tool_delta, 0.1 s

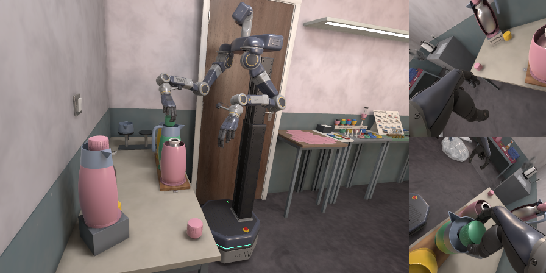R -187 293 1298, -7 99 9, 53 11 -84, 53, tips 15 11 125, 24 79 126, 6 79 125, -10 43 56, -22 42 51. L 127 347 1061, 1 100 0, 45 -1 89, 67, tips 15 -6 124, 24 -87 125, 7 -87 125, -10 -41 65, -22 -39 59. Base. Camera 635, 2 29 96, 100 -8 0

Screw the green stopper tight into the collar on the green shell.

R501500504500500500485t502528495i499485498m500486496r500500500l501499500 L500500500500500500500t500500500i500499500m500501500r500500500l500500500
